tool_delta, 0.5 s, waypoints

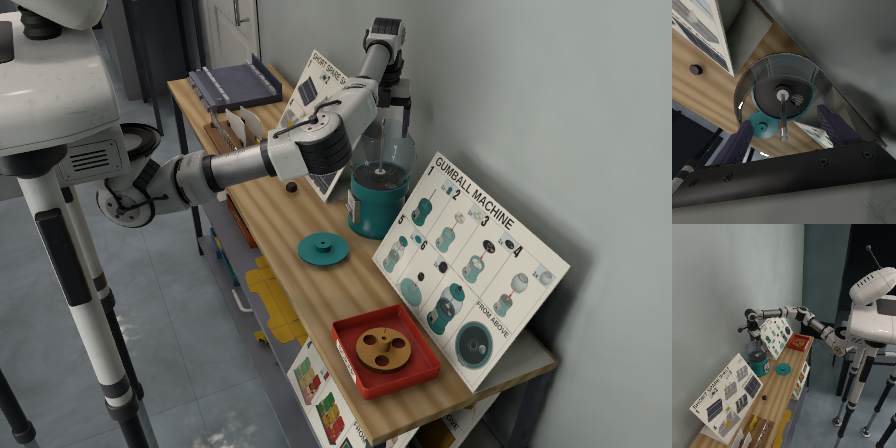R 112 643 1216, 1 100 -1, 99 -1 -17, 89. Camera 909, 0 60 80, 100 0 0

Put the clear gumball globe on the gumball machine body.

R500499495501500500505
